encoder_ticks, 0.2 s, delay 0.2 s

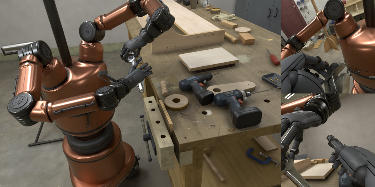R joints 50 91 81 94 -20 45 -25, 471 19 1090, -51 81 -30, 68 59 43, 0, tips 54 80 67, 20 68 88, 4 71 93, -11 66 89. L joints 18 56 56 75 -16 100 -68, 403 58 1131, -41 18 -89, 51 86 -6, 44, tips 11 -12 104, 19 -69 105, 4 -68 105, -11 -63 102. Torso joints 170. Camera 1032 -609 1519, -56 63 -54, 78 61 -10
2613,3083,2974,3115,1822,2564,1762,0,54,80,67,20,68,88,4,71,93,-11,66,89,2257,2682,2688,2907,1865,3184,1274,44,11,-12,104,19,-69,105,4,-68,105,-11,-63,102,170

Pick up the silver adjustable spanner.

2612,3095,2963,3129,1821,2544,1762,0,54,80,67,20,68,88,4,71,93,-11,66,89,2257,2681,2689,2907,1865,3183,1273,29,18,-55,87,17,-41,98,3,-54,102,-10,-59,101,170
